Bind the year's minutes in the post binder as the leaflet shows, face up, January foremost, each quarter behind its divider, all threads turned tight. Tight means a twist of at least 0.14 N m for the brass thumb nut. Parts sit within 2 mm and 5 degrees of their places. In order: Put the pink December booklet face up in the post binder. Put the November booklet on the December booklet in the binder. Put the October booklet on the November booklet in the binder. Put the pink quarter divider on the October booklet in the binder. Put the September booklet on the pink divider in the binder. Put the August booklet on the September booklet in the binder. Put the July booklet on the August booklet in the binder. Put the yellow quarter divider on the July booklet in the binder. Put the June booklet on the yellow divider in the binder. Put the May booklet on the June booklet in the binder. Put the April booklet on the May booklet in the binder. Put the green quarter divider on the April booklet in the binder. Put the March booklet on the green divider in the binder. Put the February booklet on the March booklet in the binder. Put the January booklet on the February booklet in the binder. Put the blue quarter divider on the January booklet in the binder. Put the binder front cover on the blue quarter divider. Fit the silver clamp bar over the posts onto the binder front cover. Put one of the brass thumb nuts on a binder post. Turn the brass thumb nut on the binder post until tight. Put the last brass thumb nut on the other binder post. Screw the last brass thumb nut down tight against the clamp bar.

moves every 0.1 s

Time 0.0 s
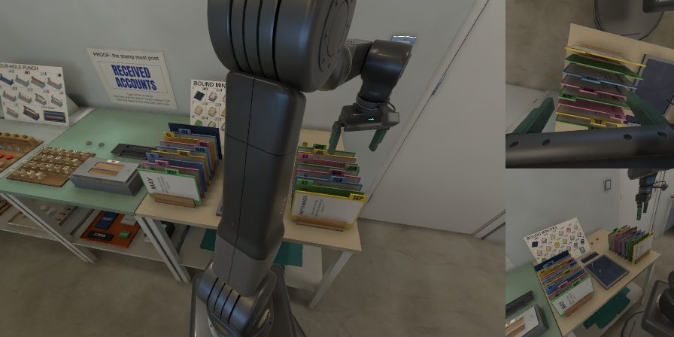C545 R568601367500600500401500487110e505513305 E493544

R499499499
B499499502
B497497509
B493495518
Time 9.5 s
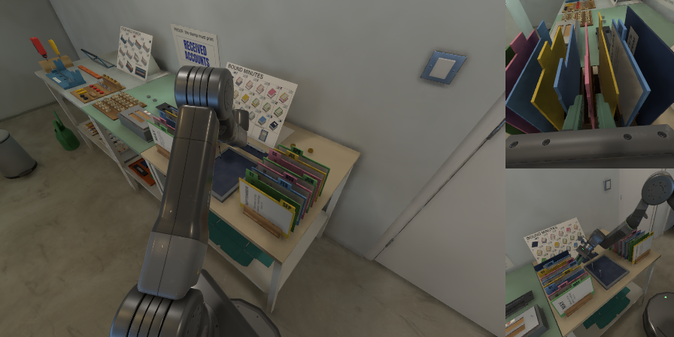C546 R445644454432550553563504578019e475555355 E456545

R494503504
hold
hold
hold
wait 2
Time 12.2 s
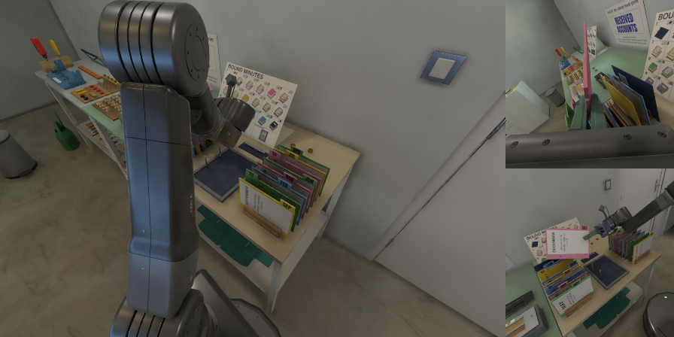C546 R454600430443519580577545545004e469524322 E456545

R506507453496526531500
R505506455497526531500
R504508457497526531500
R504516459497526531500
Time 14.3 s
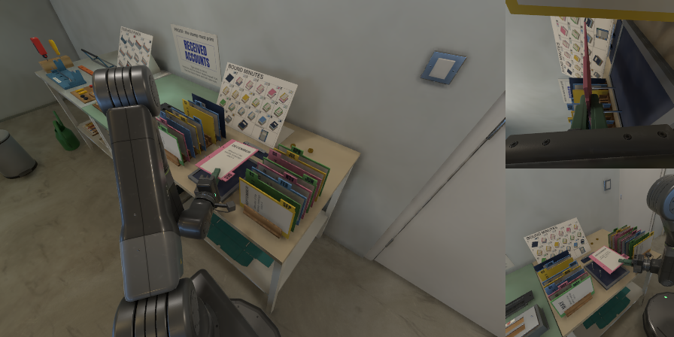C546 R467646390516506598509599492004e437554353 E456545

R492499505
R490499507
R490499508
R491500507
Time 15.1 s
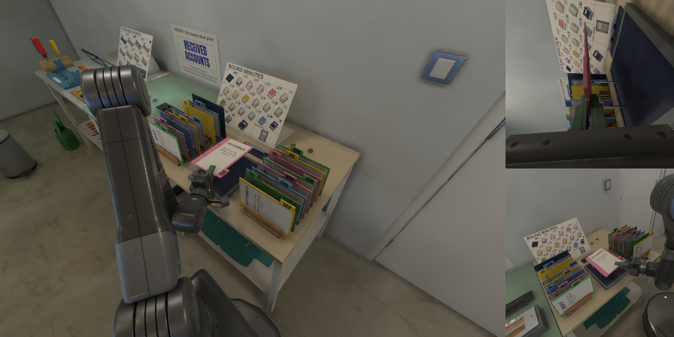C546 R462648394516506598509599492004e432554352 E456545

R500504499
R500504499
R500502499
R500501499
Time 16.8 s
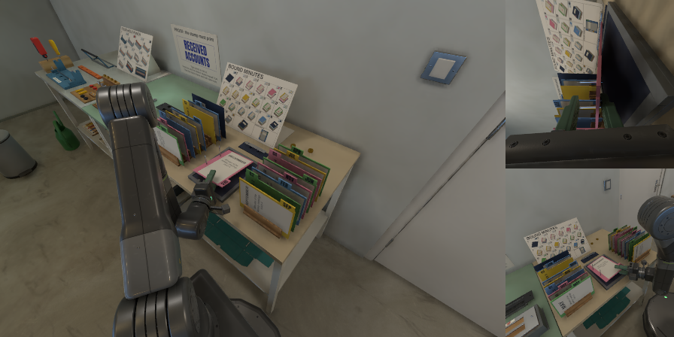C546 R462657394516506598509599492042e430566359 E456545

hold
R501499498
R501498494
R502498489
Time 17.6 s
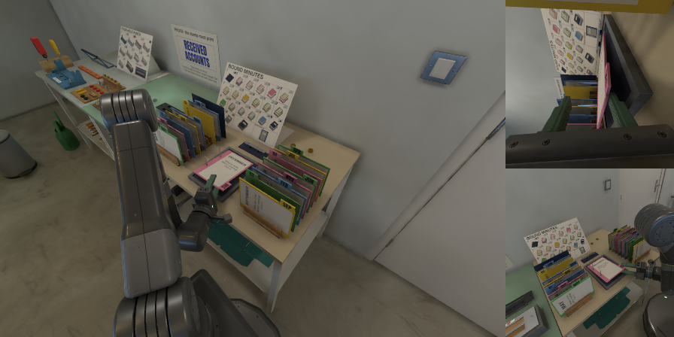C546 R465657383516506598509599492056e428571361 E456545

R505481475500500499500
R504466483500499499462
R502452492501498498500
R502444499501497496500
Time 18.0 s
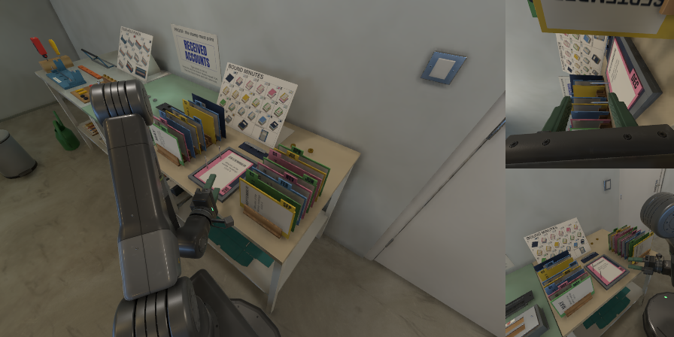C546 R466644376515506599511599492056e430559355 E456545

R505440505501495493500
R511439509501492490500
R517441512502489487500
R524447513502486484500
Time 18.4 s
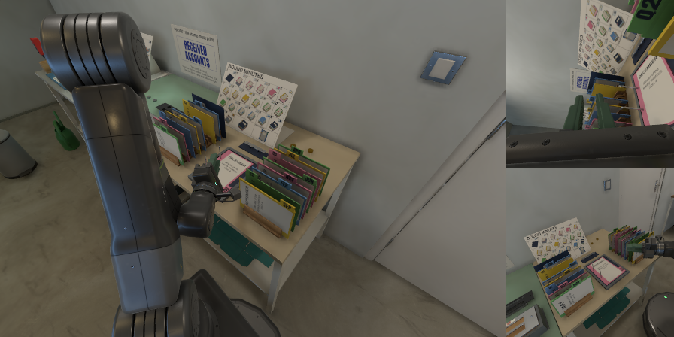C546 R470619380505503600525597496018e451526325 E456545

R530455512502484482500
R535470507502484481500
R537485503502484481500
R540495501501484481500
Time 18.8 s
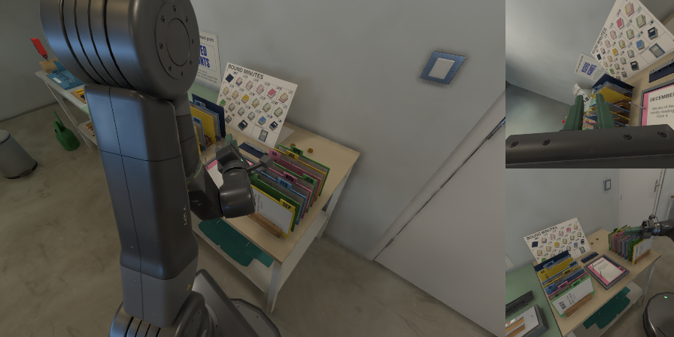C546 R484605384482502598550586508018e473518307 E456545

R543499497502484481500
R548500494502483479500
R554502491502480477500
R555502484503478474500
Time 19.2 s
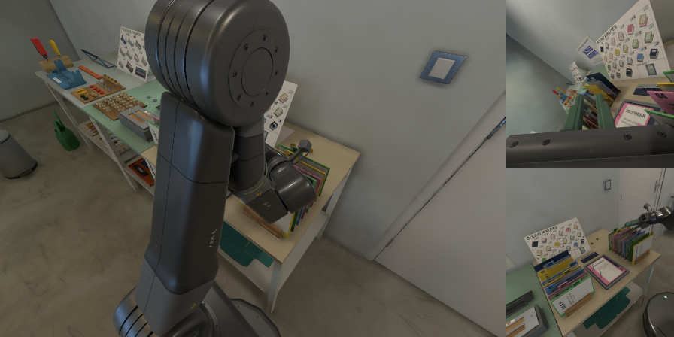C546 R505605382460508591570567525018e494521302 E456545

R553503475503477473500
R548503467502477472500
R544504462502477472500
R541505460502477473500
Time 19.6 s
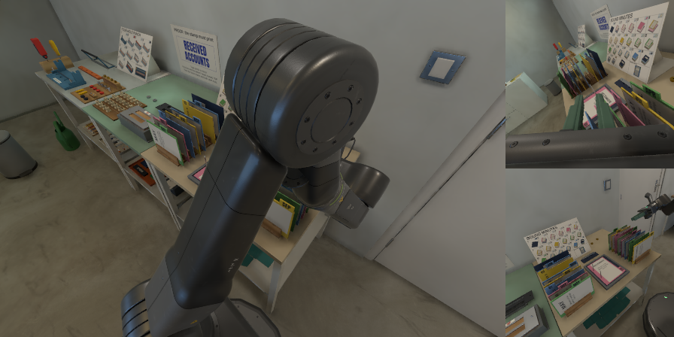C546 R527606369438526574578534552018e509526294 E456545

R540506461502479475500
R537513465502482479500
R530524471501485483500
R522535479501489487500
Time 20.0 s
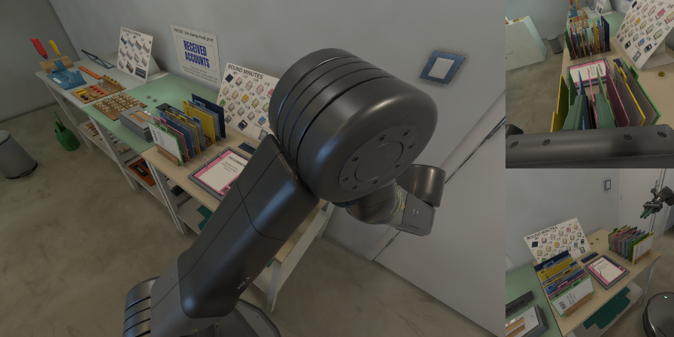C546 R543612354432545558568509573018e518530289 E456545

R513541487501493492500
R506544493500496496500
R502543498
R499535500
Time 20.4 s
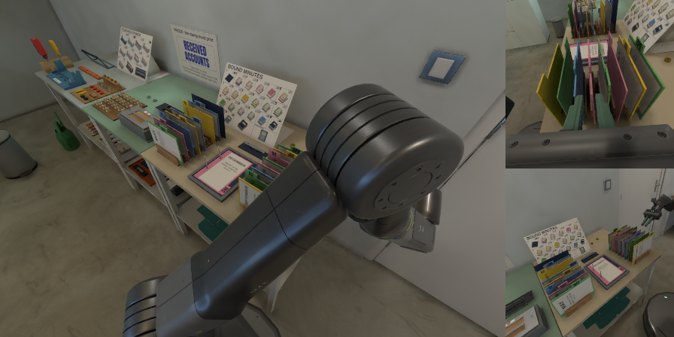C546 R547631350431549553563504577018e528538290 E456545

R498523500
R498511500
hold
R499500500
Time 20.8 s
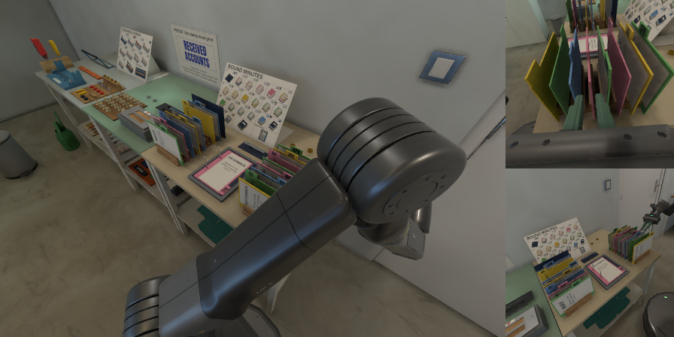C546 R547637350432550553563504577018e531541291 E456545

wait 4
R498500501
R497500501
hold
hold
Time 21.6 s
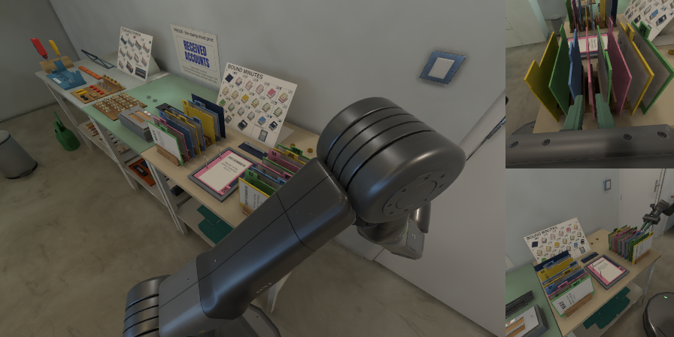C546 R547637351432550553563504577018e531541291 E456545

hold
R494503505
R487508510
R480513515
R477515517
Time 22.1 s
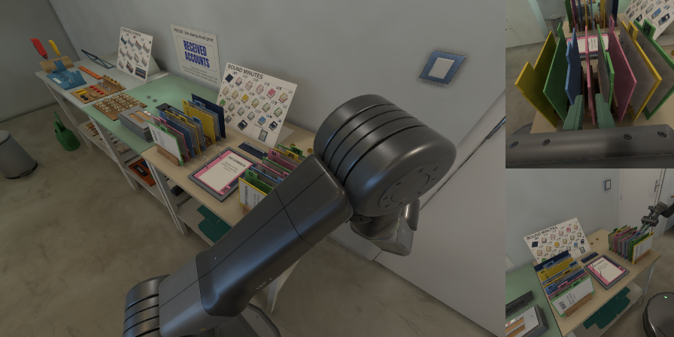C546 R542640354432550553563504577018e531542294 E456545

R481513514
R486509510500500499482
R492504505
hold
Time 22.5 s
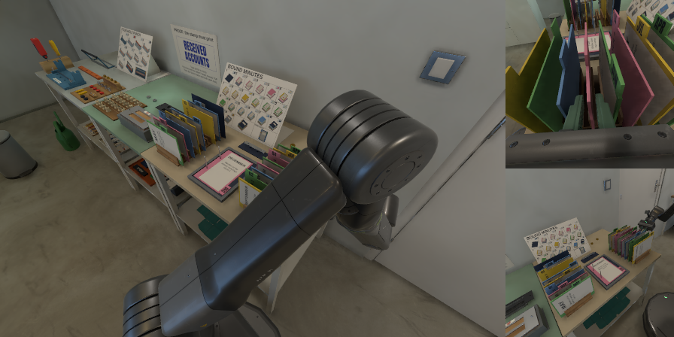C546 R537645359432550553563503577018e530543298 E456545

hold
hold
hold
R499498499
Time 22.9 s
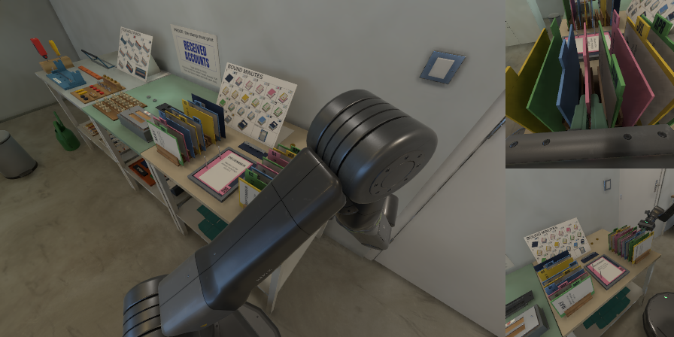C546 R537645359432550554563503577004e530543298 E456545

R499494500
R499486500
R499467501
R500449501
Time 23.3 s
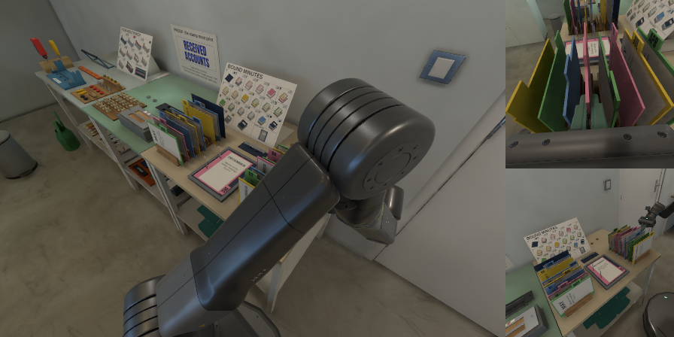C546 R537635359432551553563503577004e526539296 E456545

R500437501
R500433502
R500432502
R499436503501500501500
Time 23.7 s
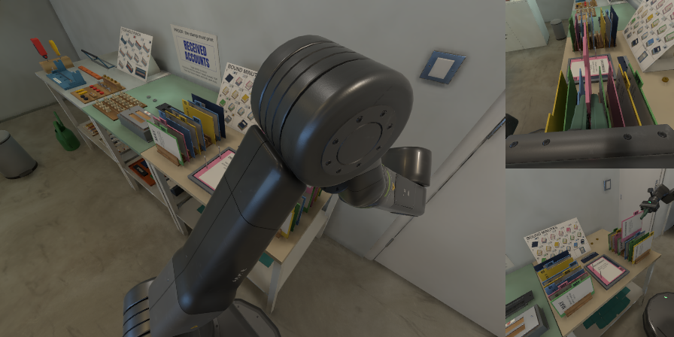C546 R538607360432551553563503577004e513528291 E456545

R497448504500502503500
R495464507500504505500
R488483512500508510500
R481498517499512515500
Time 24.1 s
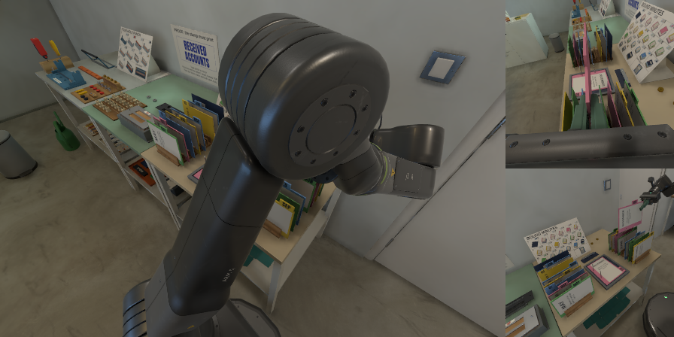C546 R535595364432544559569511571004e506523290 E456545

R471507522499517521500
R463510525498521525500
R456510527498524529500
R453509528497526531500
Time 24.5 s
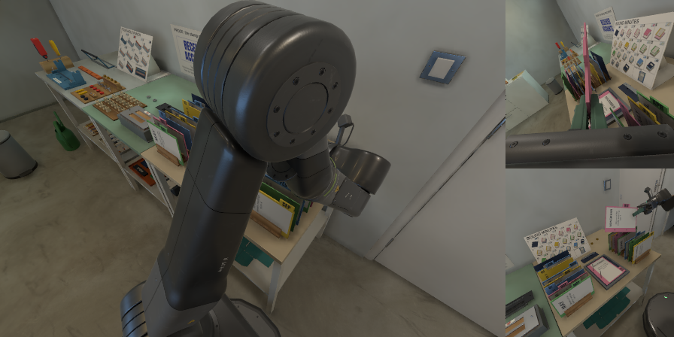C546 R519599375442521578578542547004e502522293 E456545

R451507528497526531500
R449505527497525530500
R450503524497523528500
R453502520497521525500
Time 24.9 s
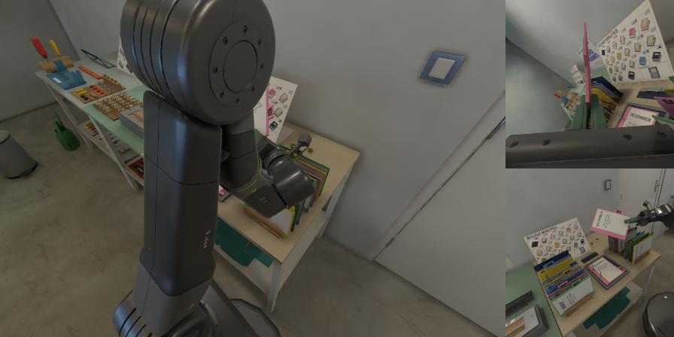C546 R499601386468505595564575518004e487519301 E456545

R457502517498519522500
R460503515498517521500
R461506513498517521500
R461512510498518521500
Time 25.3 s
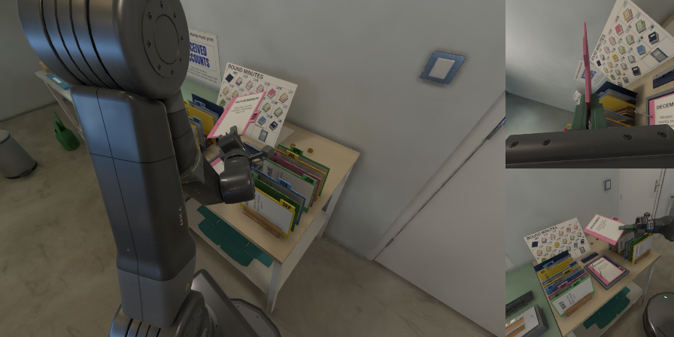C546 R483603392493502600540592501004e468517306 E456545

R462521506498517521500
R467532501499516519500
R474541497499513516500
R480547493499509511500
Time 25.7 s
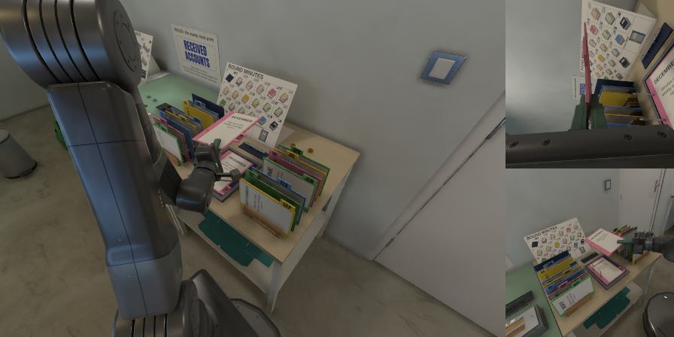C546 R470618392514505599514599493004e451522318 E456545

R487549492499506507500
R493550493
R497547496
R500542498
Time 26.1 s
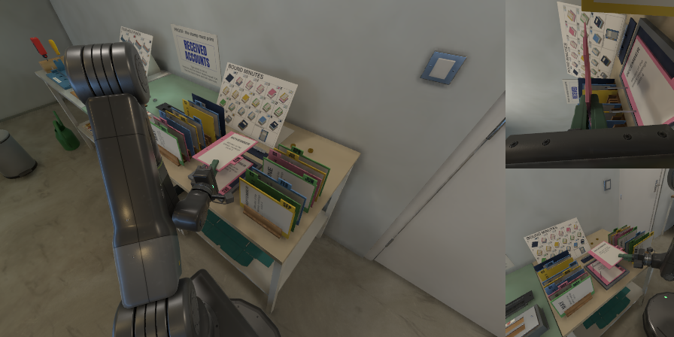C546 R467638390517507598510599492004e439541342 E456545

R500532499
R500519499
R500508498
hold
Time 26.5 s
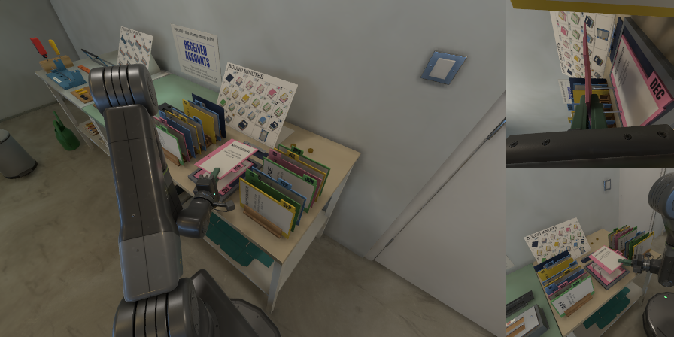C546 R467646390517506598510599492004e436554353 E456545

hold
R500499499
hold
R500499499501500500500
hold
R499499501
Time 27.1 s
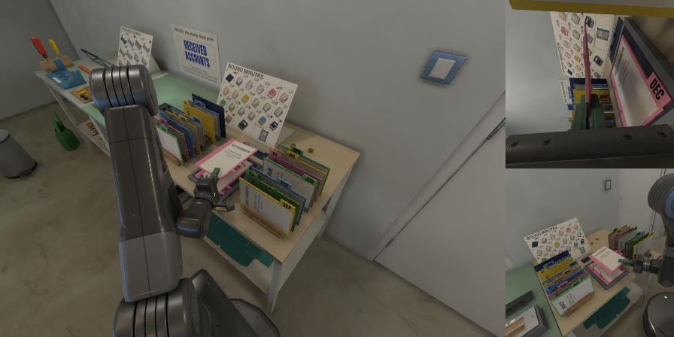C546 R467646390517506598509599492004e436554353 E456545

R497499502
R494499505
R491499507
R491499507500499500500
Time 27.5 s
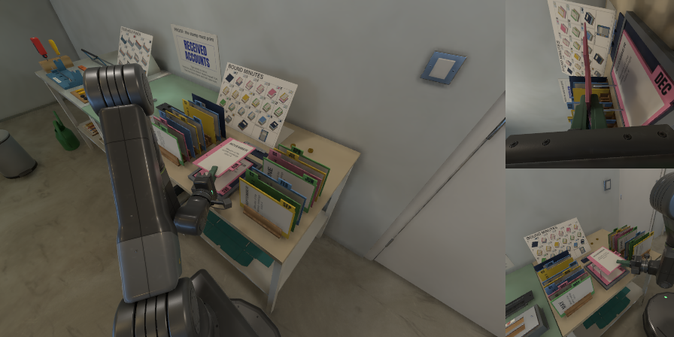C546 R464646392517506598509599492004e434553352 E456545

R492499506
R495500504501499500500
R498502502
R500504500
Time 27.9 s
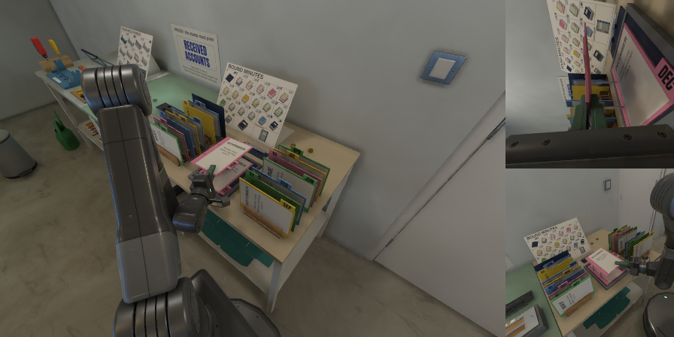C546 R463647394516506599509599492004e433553352 E456545

R500505499
R500505498
R500505499
R500502499
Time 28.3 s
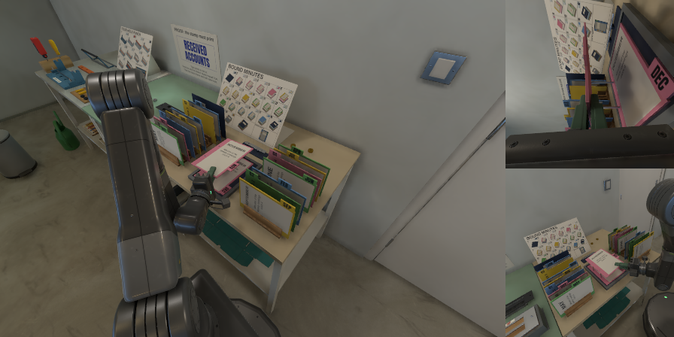C546 R463649394516506599509599492004e433556354 E456545

R500501499
hold
hold
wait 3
R501500498
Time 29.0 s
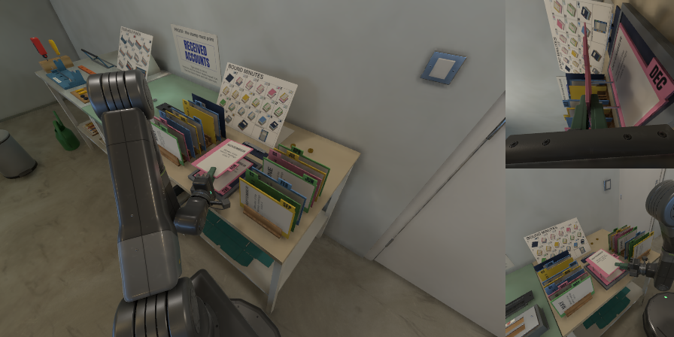C546 R463650394516506599509599493004e432557354 E456545

hold
R501499498
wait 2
R500502498
R500506498
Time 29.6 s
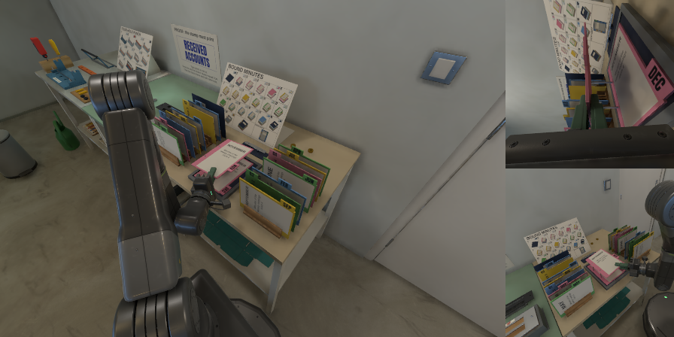C546 R463650394516506599509599492004e433558355 E456545

R501511498
R501514499
R501514499
R500510498500501500540
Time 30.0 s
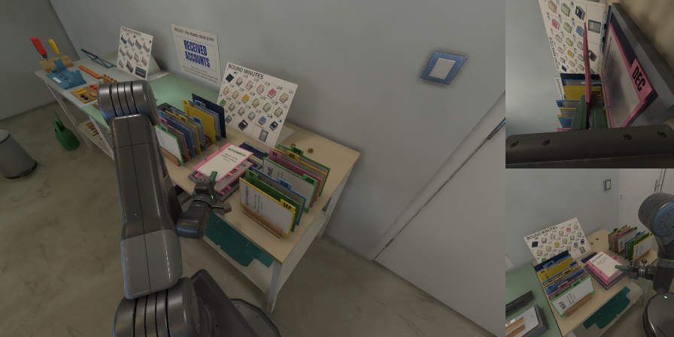C546 R463656394516506599509599493004e432565359 E456545

R500504498500501500540
R500501498500500499540
R501499498500500499540
R500499499500500500540
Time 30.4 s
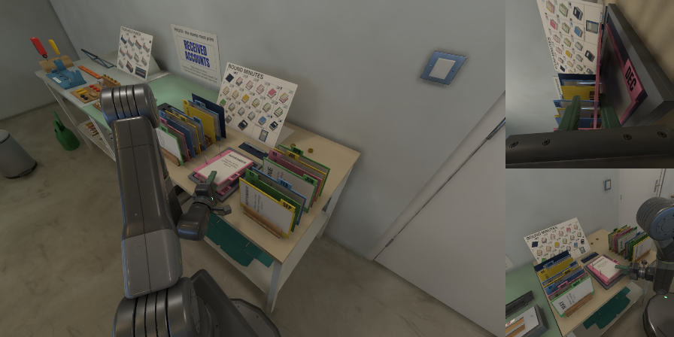C546 R463657394516506599510599492038e431567360 E456545

hold
R500499499
hold
hold
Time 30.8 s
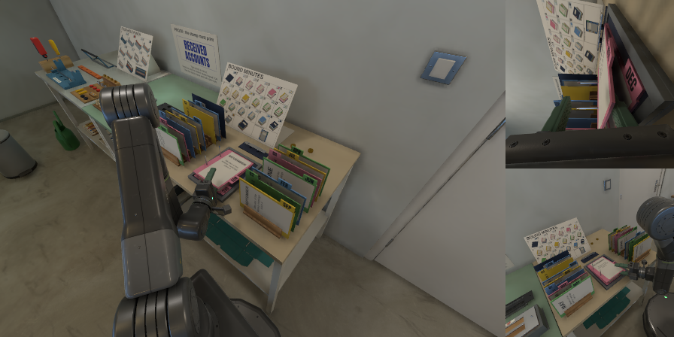C546 R463657394516506599509599492057e431566360 E456545

R501499495
R502498489
R504498478
R506498470
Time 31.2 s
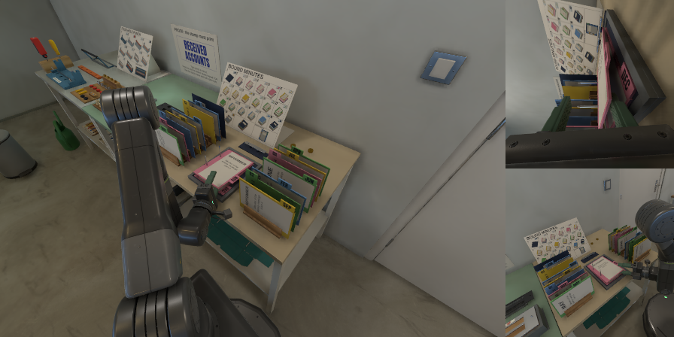C546 R464657388516506599509599492057e430568360 E456545

R508497467
R508495468
R506487475
R502477484500499499462
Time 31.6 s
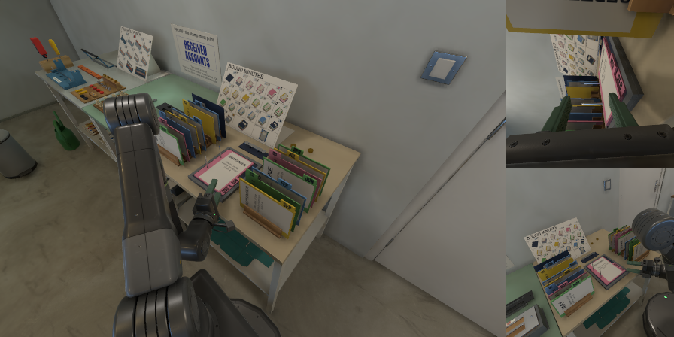C546 R467654377516506599510599492056e428574362 E456545

R498466494501497496500
R493459502501494492500
R485455511502489486500
R477455518502484481500
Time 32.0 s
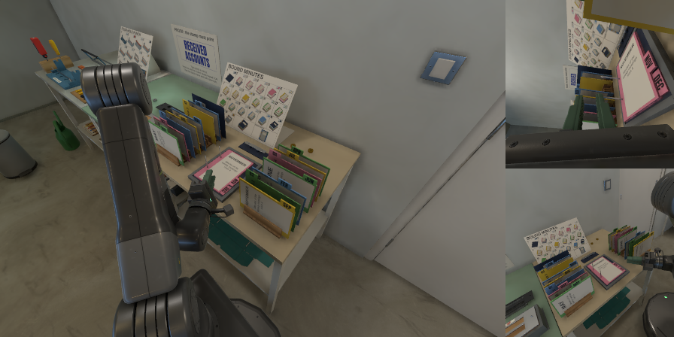C546 R462636379504503600525597496018e434553351 E456545

R471462526503479475500
R467471531503476471500
R466484536503474469500
R467494538503473469500
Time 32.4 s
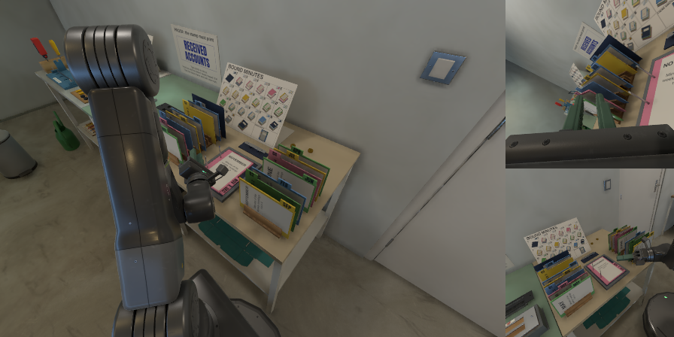C546 R449626393471504596561578515018e448534336 E456545

R469501540503473469500
R470502539503473468500
R471503538503473468500
R474504536503474469500
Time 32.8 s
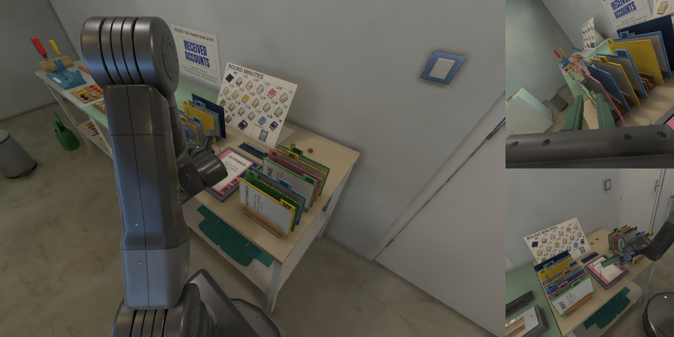C546 R436627410442520579578543546018e457530332 E456545

R480507532502475469500
R488509526502476470500
R498513519502479475500
R504516513502483480500
